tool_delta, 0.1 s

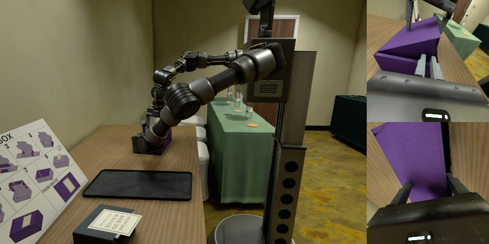R -152 369 1218, -13 99 3, 97 13 -19, 88. L -144 389 1100, 16 24 96, 99 1 -17, 13. Base. Camera 1299, 0 26 97, 100 -1 0

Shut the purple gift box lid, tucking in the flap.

R499505509501500500497 L495499500500499499501 B500500500
